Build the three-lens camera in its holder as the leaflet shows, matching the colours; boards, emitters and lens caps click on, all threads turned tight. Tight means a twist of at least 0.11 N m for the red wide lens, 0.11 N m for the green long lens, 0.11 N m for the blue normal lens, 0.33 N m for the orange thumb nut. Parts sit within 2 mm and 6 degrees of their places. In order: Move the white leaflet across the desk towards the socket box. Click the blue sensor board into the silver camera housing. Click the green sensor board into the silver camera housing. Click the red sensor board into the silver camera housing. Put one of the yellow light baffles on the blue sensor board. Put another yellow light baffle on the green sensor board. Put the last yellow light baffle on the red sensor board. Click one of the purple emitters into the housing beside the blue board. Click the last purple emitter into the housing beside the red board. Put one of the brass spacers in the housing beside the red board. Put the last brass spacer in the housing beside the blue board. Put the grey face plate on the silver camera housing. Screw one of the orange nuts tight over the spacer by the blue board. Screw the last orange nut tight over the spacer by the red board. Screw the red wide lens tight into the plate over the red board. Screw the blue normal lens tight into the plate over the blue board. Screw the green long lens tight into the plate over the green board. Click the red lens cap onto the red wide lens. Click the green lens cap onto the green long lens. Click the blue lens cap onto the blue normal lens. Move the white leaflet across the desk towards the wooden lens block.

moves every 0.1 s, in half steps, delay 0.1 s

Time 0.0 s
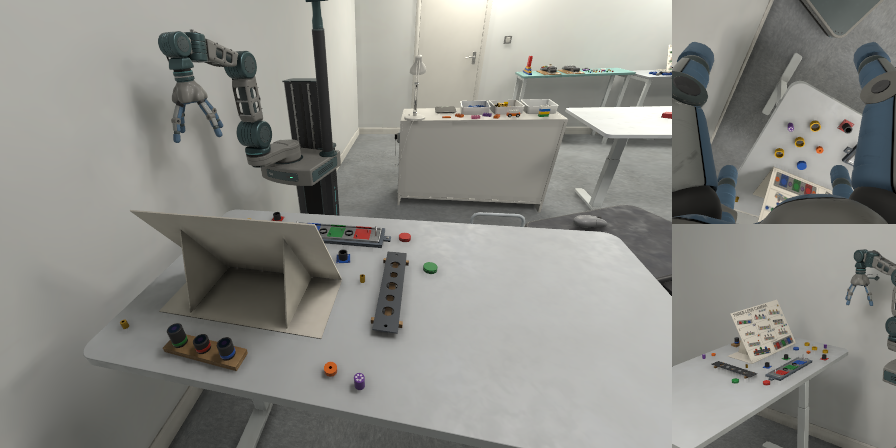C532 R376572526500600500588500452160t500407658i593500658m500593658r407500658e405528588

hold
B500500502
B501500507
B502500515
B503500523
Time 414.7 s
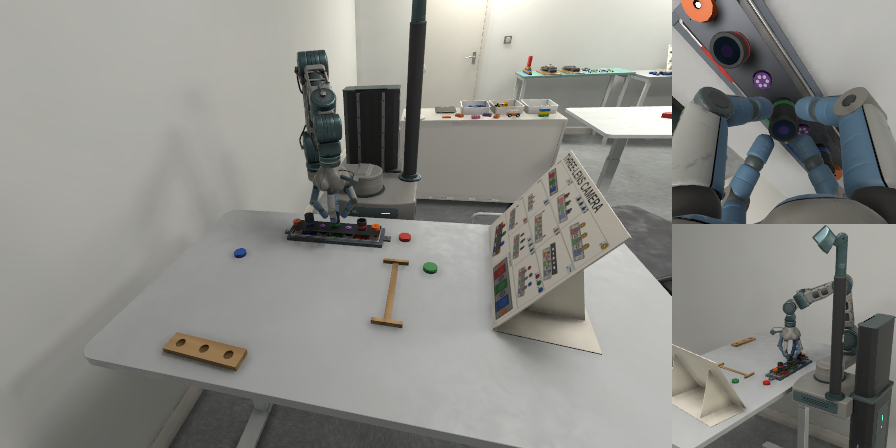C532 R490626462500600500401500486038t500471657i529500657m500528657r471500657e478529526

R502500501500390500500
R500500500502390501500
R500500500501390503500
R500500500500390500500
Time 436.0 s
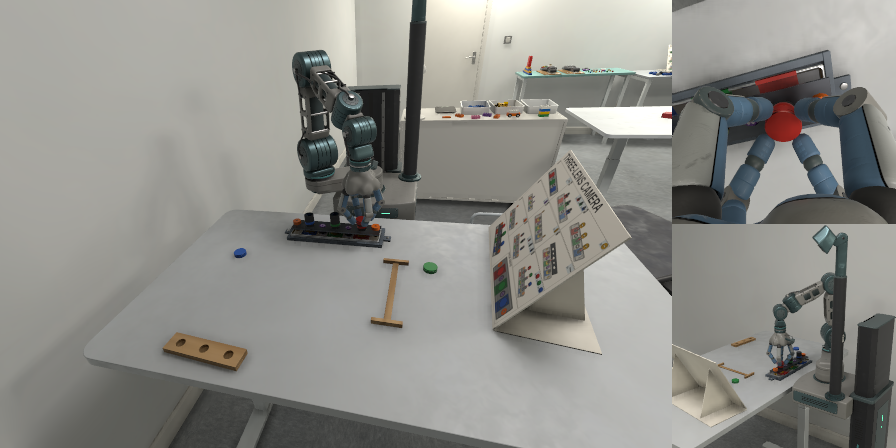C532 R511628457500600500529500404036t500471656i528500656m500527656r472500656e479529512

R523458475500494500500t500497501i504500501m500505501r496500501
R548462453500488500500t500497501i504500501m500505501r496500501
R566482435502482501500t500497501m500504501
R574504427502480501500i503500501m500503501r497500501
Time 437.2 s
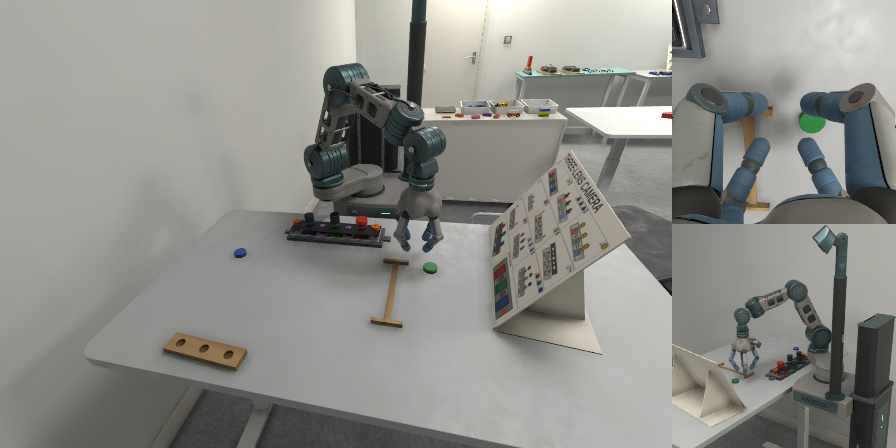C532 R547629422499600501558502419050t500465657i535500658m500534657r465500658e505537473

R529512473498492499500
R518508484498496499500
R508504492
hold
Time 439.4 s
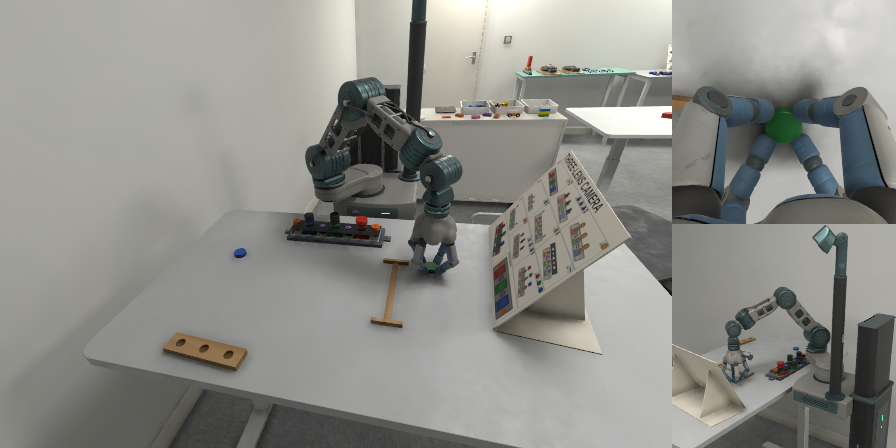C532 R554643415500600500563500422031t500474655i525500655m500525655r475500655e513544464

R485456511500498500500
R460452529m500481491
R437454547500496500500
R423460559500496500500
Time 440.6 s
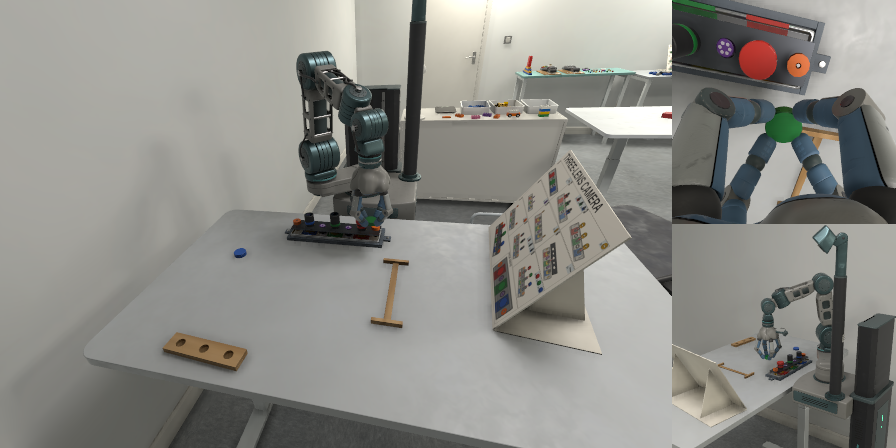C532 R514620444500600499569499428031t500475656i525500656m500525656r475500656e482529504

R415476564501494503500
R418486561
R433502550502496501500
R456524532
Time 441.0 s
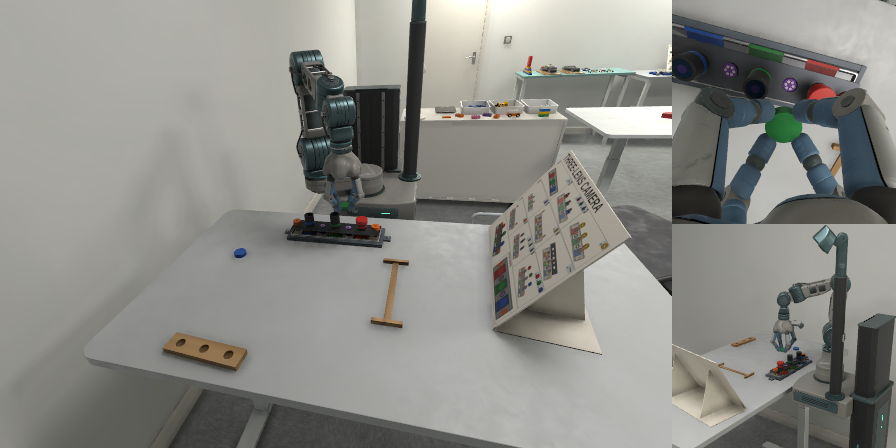C532 R496615458500600499572499430031t500475656i525500656m500525656r475500656e474529524

R477534514
R492530503
R497518501
hold
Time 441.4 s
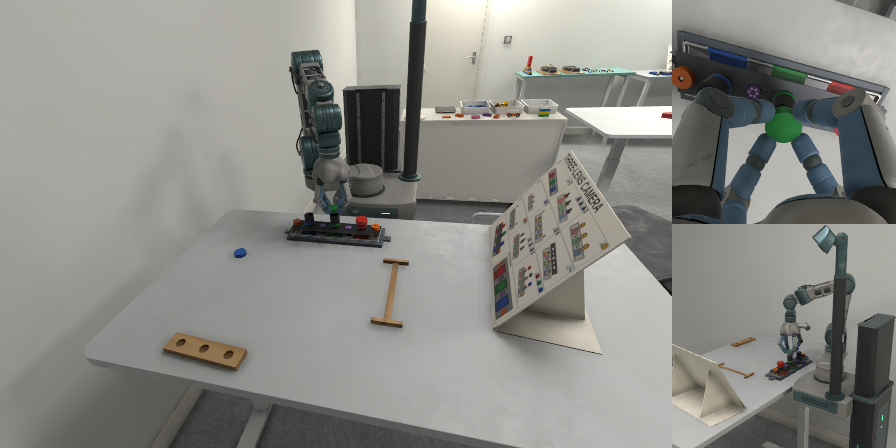C532 R490620462500600500573500432031t500475656i525500656m500525656r475500656e474529528

hold
hold
R503504499
R503506499500502500500
R502508501500514500500
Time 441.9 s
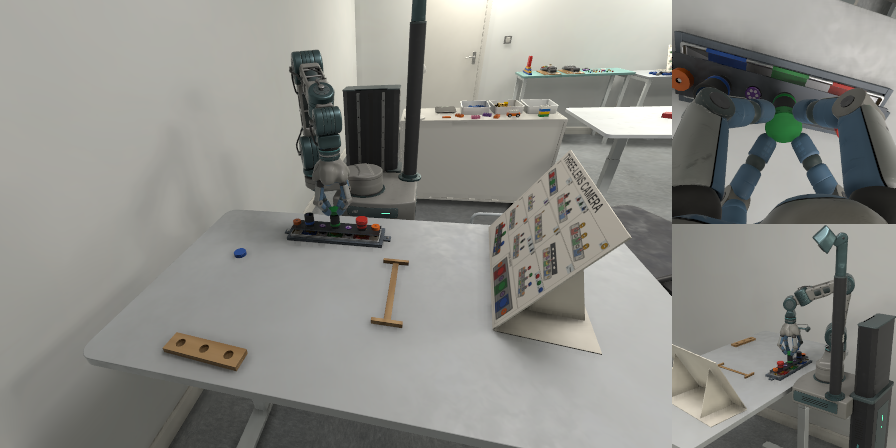C532 R490622462500600500573500431031t500475656i525500656m500525656r475500656e474529528

R500506500500528500500
R500506500500534500500
R500506500500536500500
R500506500500534500500
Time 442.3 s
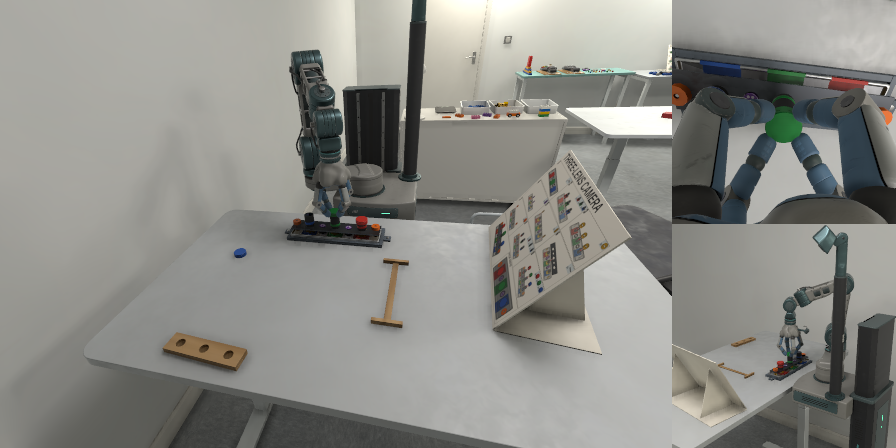C532 R490623462500600500560500420031t500475656i525500656m500525656r475500656e474529527

R500504500500534500500
R500502500500534500500
R500500500500532500500
R500500500500520500500
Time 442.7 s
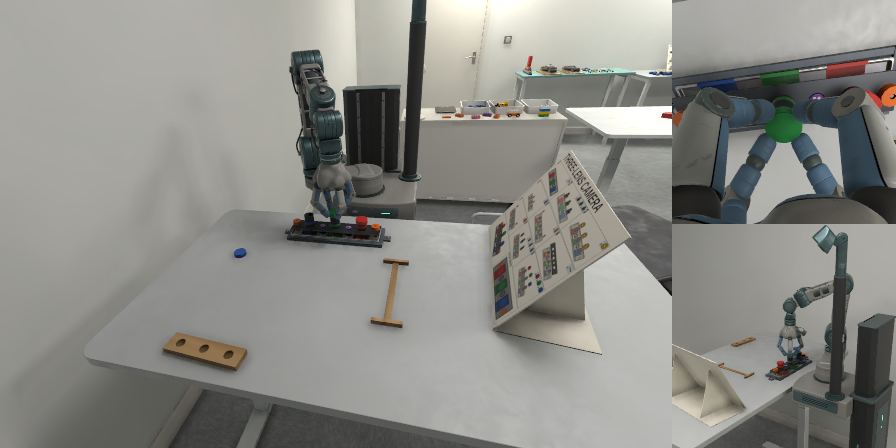C532 R490624462500600500535500406031t500475656i525500656m500525656r475500656e474529526

hold
hold
R500508500t500511496m500480490r519501492
R500514500
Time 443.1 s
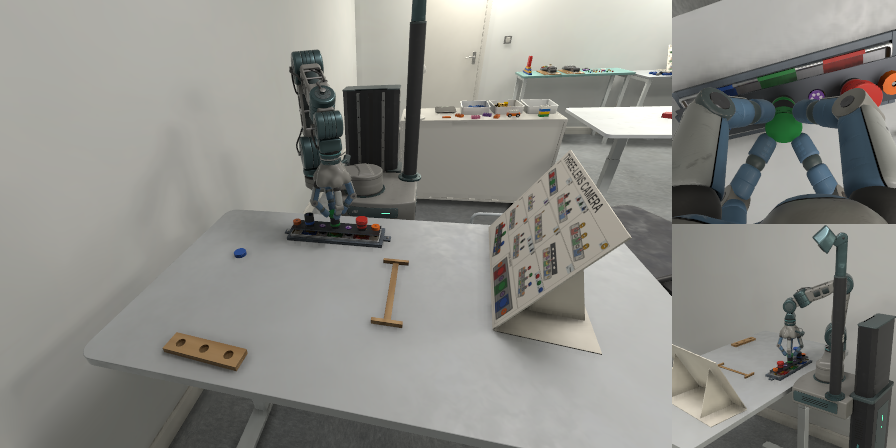C532 R490624462500600500529500404031t500475656i525500656m500525656r475500656e474529526

R500518500
R500522500
Rt500512495m500482492r520500491
hold
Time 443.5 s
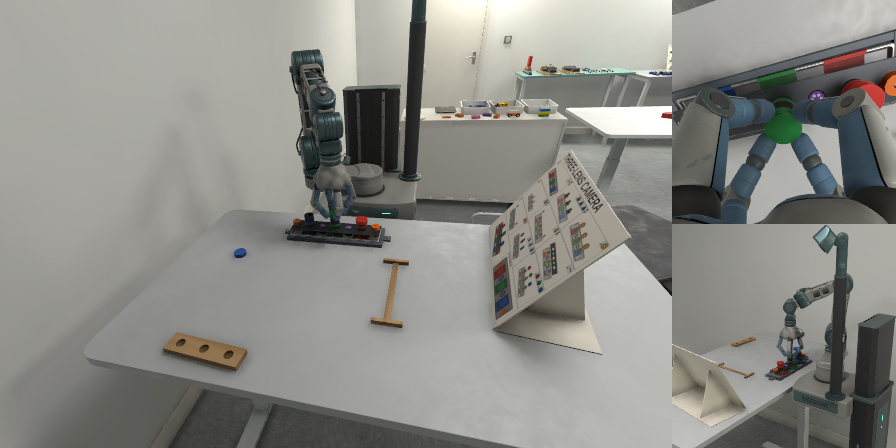C532 R490625462500600499529499404030t500475656i524500656m500524655r475500656e475529526

R499506502
R499494502
R500490500
R500488500
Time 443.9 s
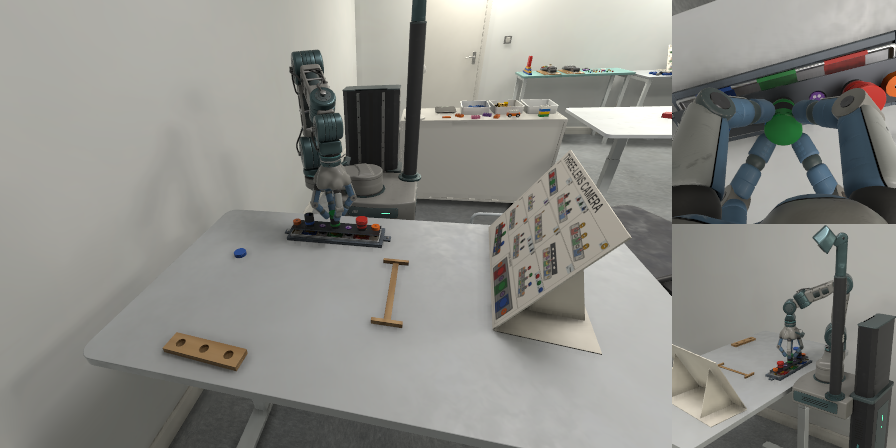C532 R490625462500600500529500404031t500475656i525500656m500524656r475500656e475529526

hold
hold
hold
R500496500t500509496i485500493m500486493r515500493
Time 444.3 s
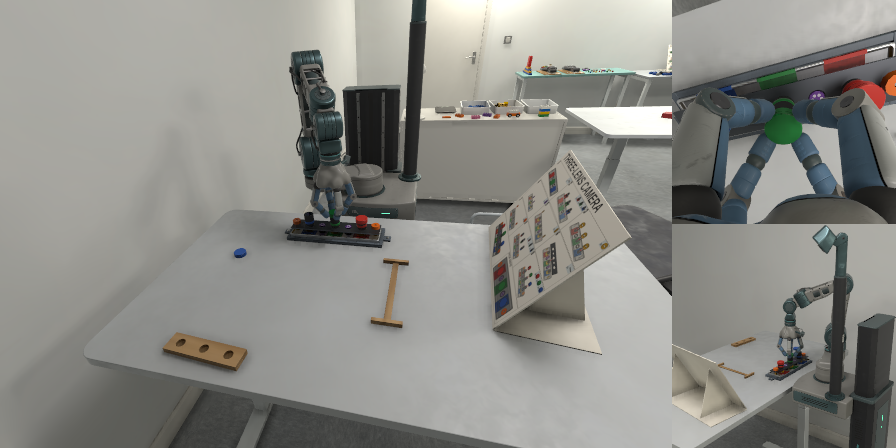C532 R490625462500600500529500404031t500475656i525500656m500524656r475500656e474529526

R500498500t500503499i495500498m500495498r505500498
R500496500t500499500i501500500m500501500r499500500
R500490500t500497500i503500500m500503500r497500500
R500476500500502500500t500495500i505500500m500505500r495500500
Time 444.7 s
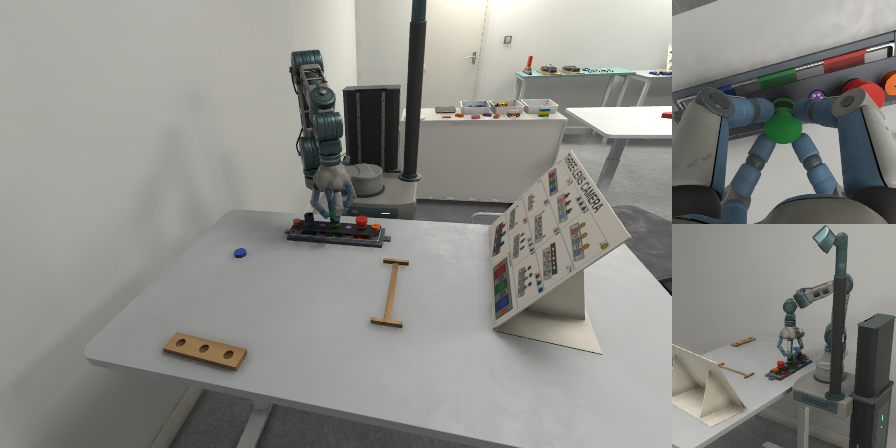C532 R490625462500600500529500404033t500473656i526500656m500525656r474500657e474529526

R496466500500500500500t500494500i507500500m500507500r493500500
R473462493502496501500t500495501i506500501m500506501
R447462487502492501500m500504501
R423476481500488500500
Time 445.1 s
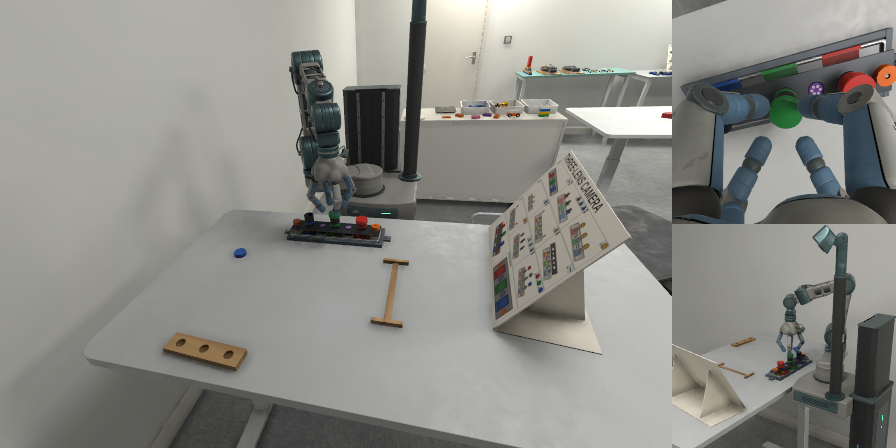C532 R488618462500600500530500405046t500467657i532500657m500532656r467500657e474529529

R410494477500486500500
R403514477500486500500m500501500
R404526475499486502500i501500500
R404530475499486502500e482504456
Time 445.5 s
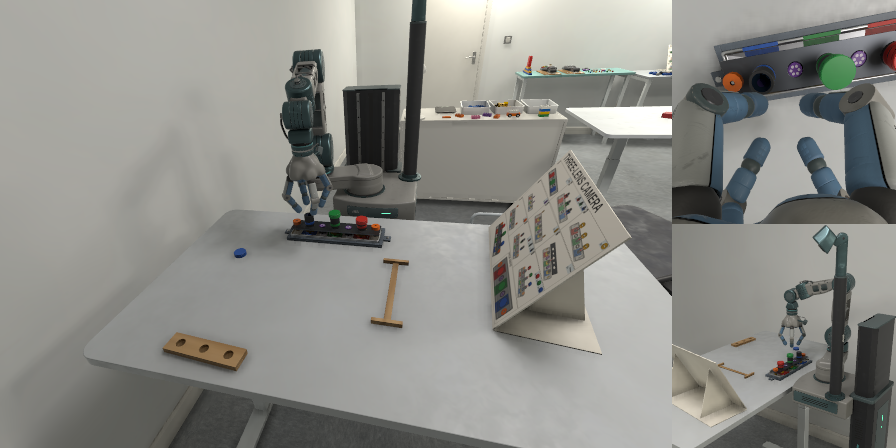C532 R470616457501600500539500408048t500466657i534500657m500533657r466500657e476529525

R404530475499484502500
R405532478499484502500
R407532474498486504500
R407532474498486504500
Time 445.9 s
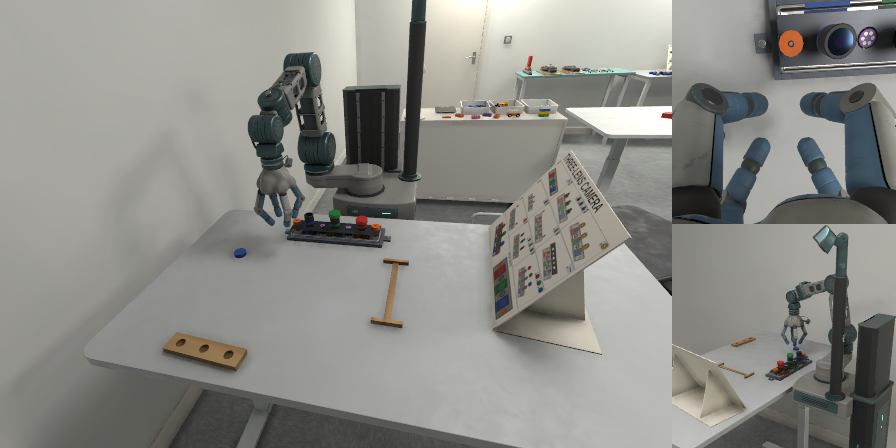C532 R449622452501600501549500413049t500466657i534500657m500534657r466500657e471530515

R406530476499486502500
R412528476499486502500
R422526478499488502500
R438520483499490502500
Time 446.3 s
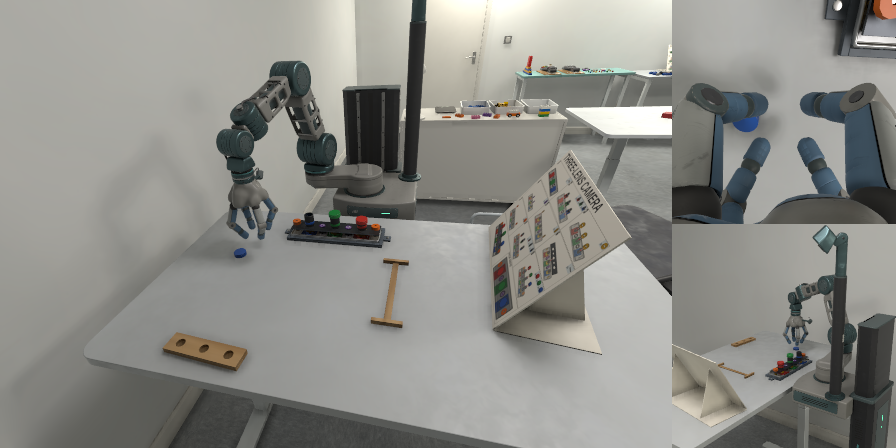C532 R428629446501600501559500419049t500466657i534500657m500534657r466500657e460536502

R452516486499492502500
R468512489
R482508492499498502500
R493504497499498502500
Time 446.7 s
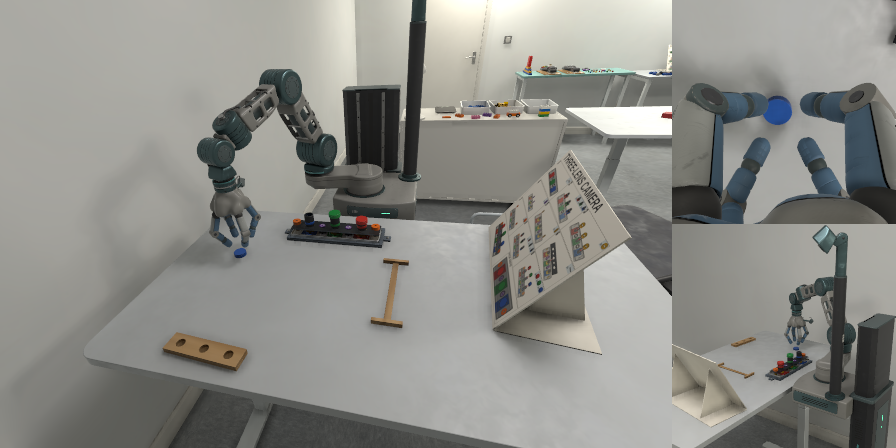C532 R418632444501600501563500422049t500466657i534500657m500534657r466500657e456539498

R498500499
hold
R500500500
hold
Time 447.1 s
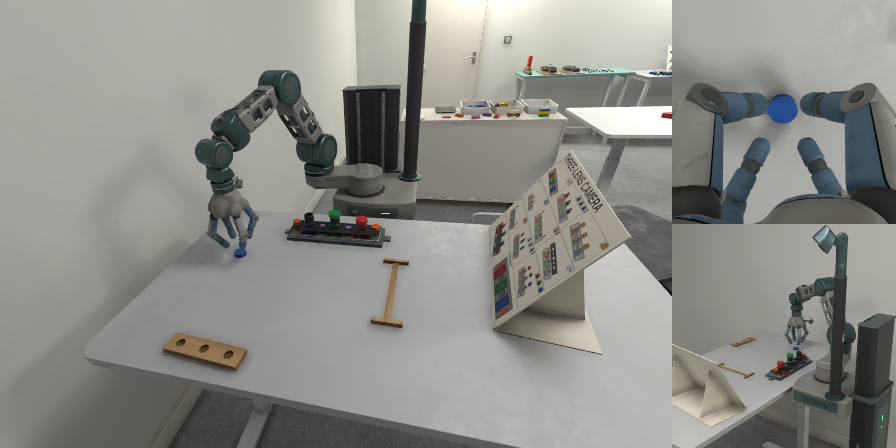C532 R417632444500600500563500423049t500466657i534500657m500534657r466500657e456539498

hold
R501514498
R499530497
R499540497
R498540499
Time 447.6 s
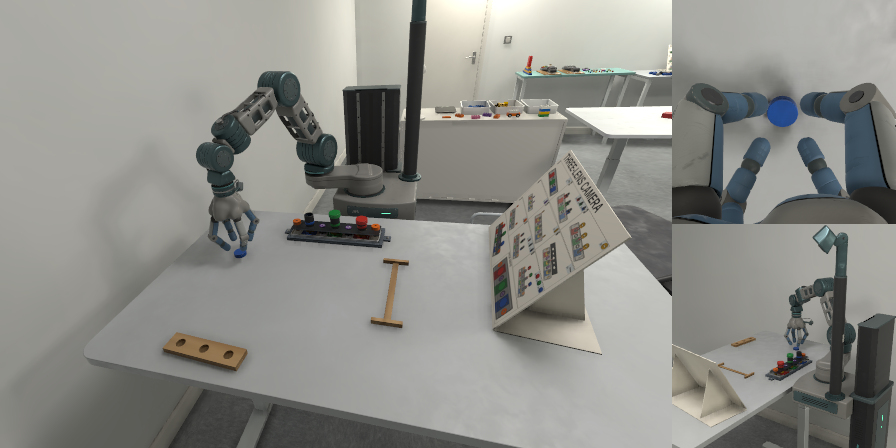C532 R417636443500600500563500423049t500466657i534500657m500534657r466500657e455540497

R500532500e493514497
R500520500
R500508500
hold
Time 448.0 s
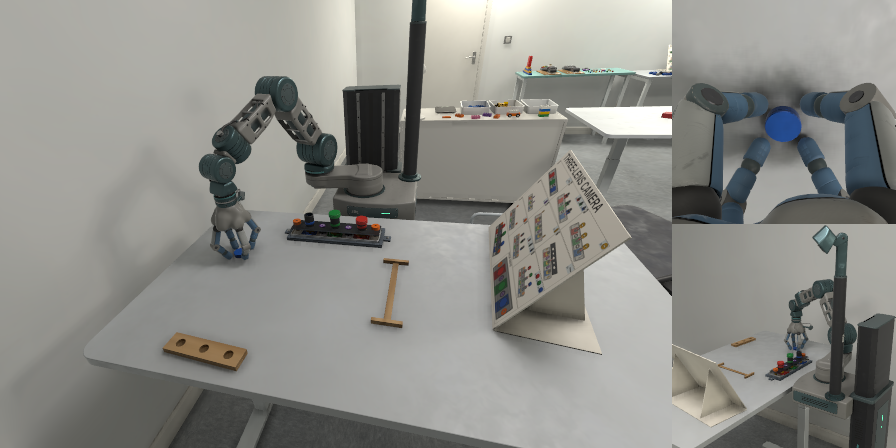C532 R417643443500600500563500423049t500466657i534500657m500534657r466500657e453542495

hold
Rt500505500i495500500m500495500r505500500
Rt500502500i497500500m500498500r502500500
Rt500507497i488500496m500488496r511500496
Rt500513495i480500492m500480492r520500492
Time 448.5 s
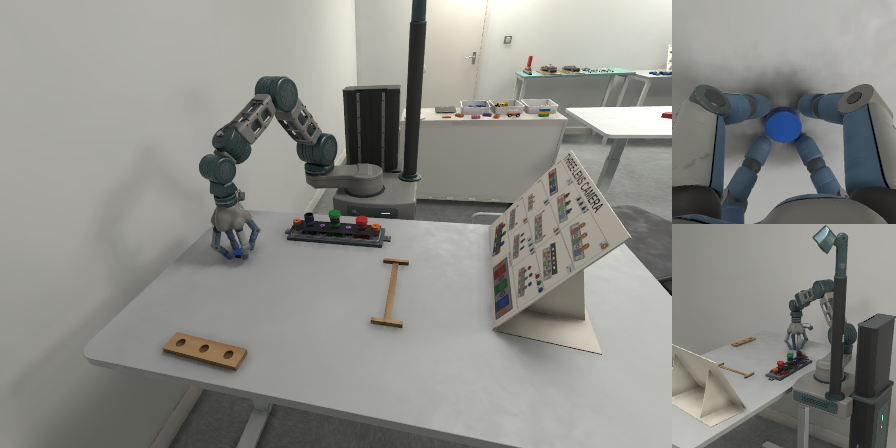C532 R417643443500600500563500423043t500469657i532500657m500531657r468500657e453542495

R500498500t500514495i479500491m500479491r521500491
R500482500i484500493m500485493r516500493
R504466502
R522456509500498500500t500509496
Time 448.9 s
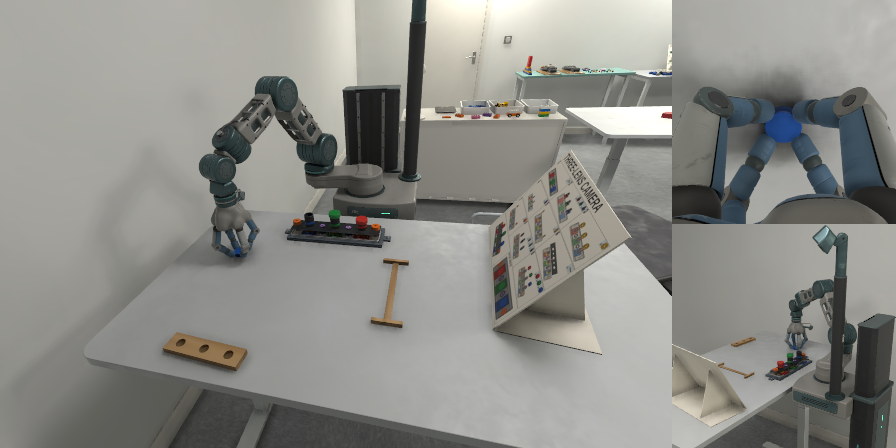C532 R417640443500600500563500423031t500474655i525500655m500524655r475500655e454541496

R545454521500496500500
R568458530500496500500
R582464538500494500500
R587468541500494500500
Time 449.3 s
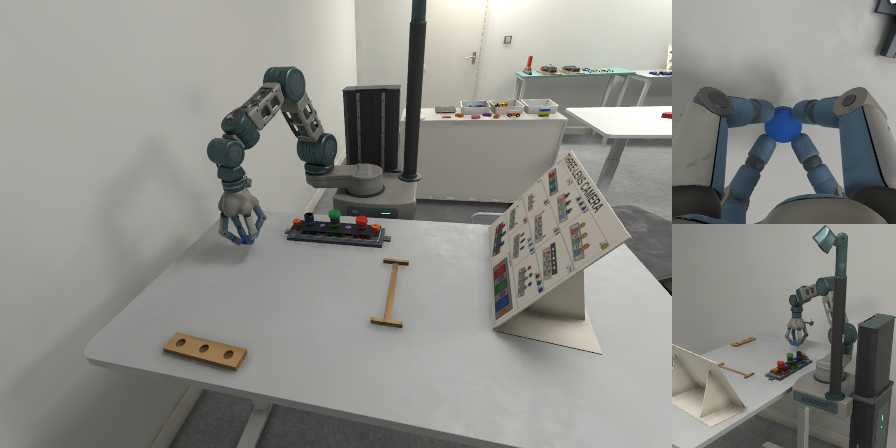C532 R428631448499600500565500424031t500474655i525500655m500524655r475500655e463534506

R589468541501494498500
R588470539501494498500
R588470539501494498500
R589468541501492498500
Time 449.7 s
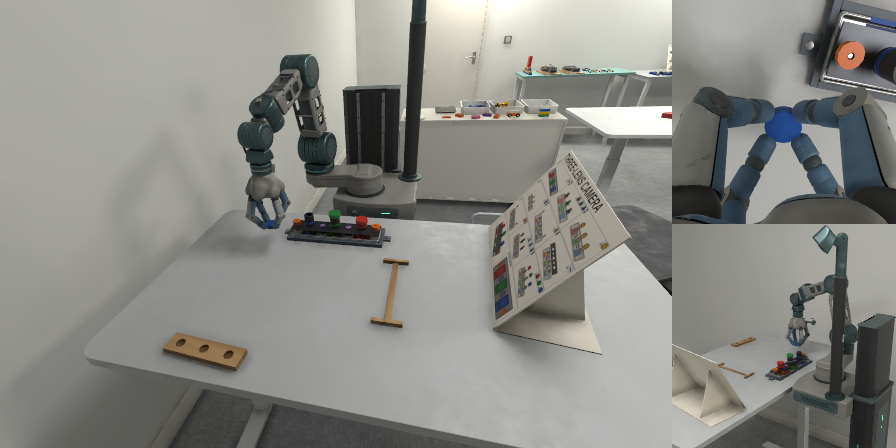C532 R444625456499600499568500427031t500474655i525500655m500524655r475500655e471530517

R587468541
R580472536503494497500
R571482532503494497500
R550506521
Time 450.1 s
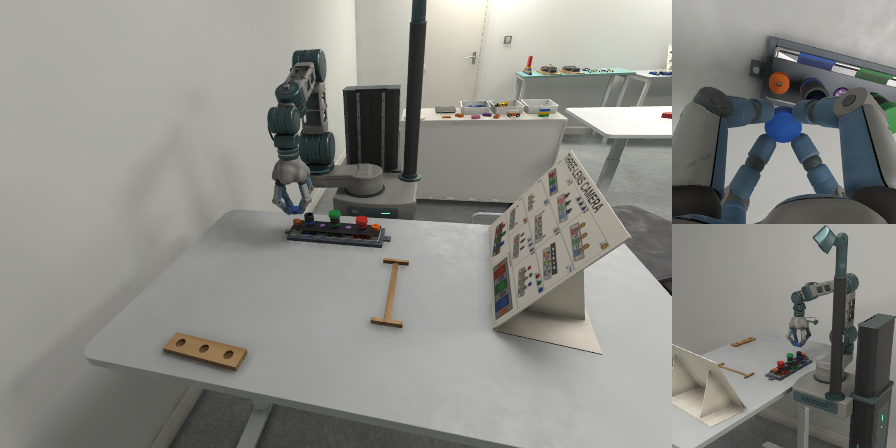C532 R462619464499600499572500430031t500474655i525500655m500524655r475500655e476529531

R526526511501498498500
R509528504
R502520501
R500510500
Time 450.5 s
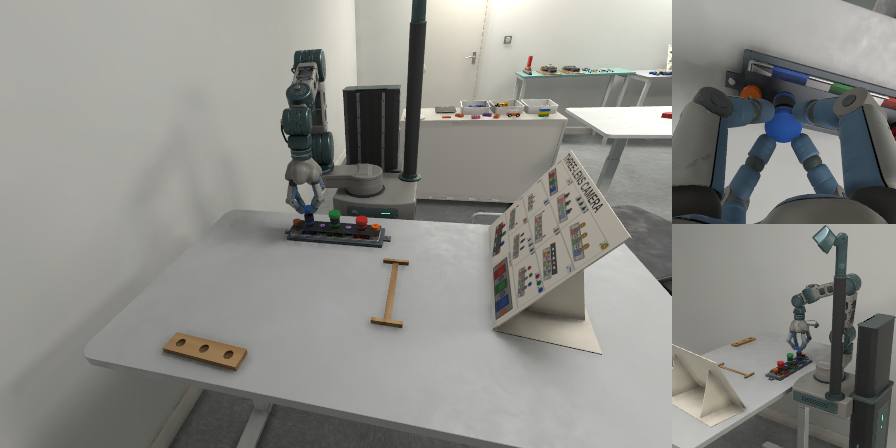C532 R469623467499600500573500432031t500474655i525500655m500524655r475500655e476529533

hold
R500500500
hold
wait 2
R501504498
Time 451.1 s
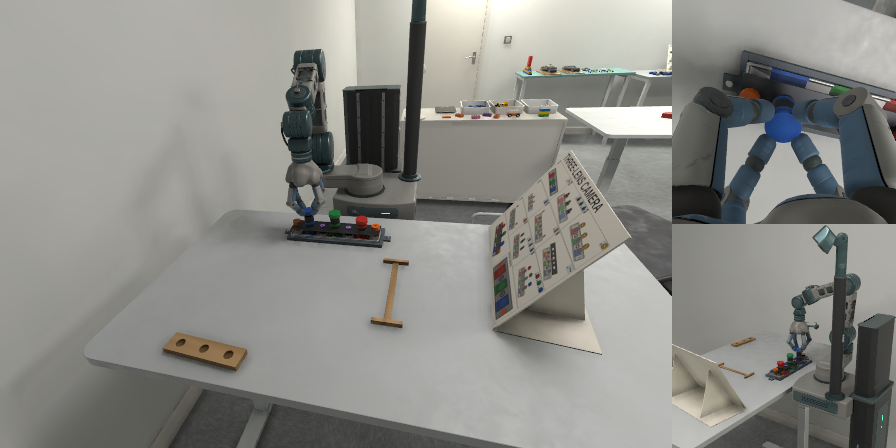C532 R469623467500600500573500432031t500474655i525500655m500524655r475500655e476529533

R501506498500502500500
R498508499500514500500
R498506499500528500500
R500506500500534500500
